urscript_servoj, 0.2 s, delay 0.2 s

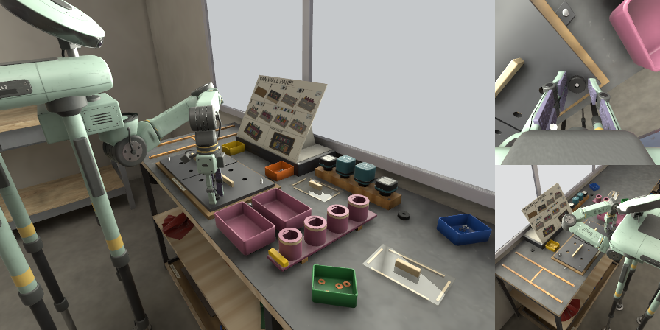R joints -13 105 74 134 69 91 100, 405 -276 52, 1 0 -100, -68 -74 0, 37. Torso joints 580. Base. Camera 77 -1019 514, 48 77 -42, 83 -55 -7
servoj([-0.2284, 1.8343, 1.2993, 2.3302, 1.2001, 1.5823, 1.7434])
rq_move(177)
set_torso([0.580])
set_base([0.000, 0.000, 0.0000])

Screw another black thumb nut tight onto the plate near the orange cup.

servoj([-0.2472, 1.8980, 1.3249, 2.3285, 1.1683, 1.5184, 0.8739])
